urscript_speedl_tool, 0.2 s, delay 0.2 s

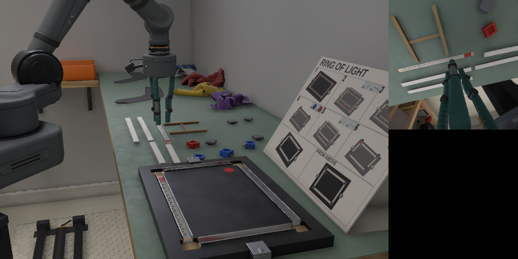R -103 323 1141, 0 100 1, 70 1 -71, 28. Base. Camera 381, 0 30 95, 100 0 0

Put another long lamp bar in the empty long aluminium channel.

speedl(in_tool([0.004, 0.002, 0.019, 0.00, 0.00, 0.00]), a=5)
rq_move(200)
set_base([0.000, 0.000, 0.00])
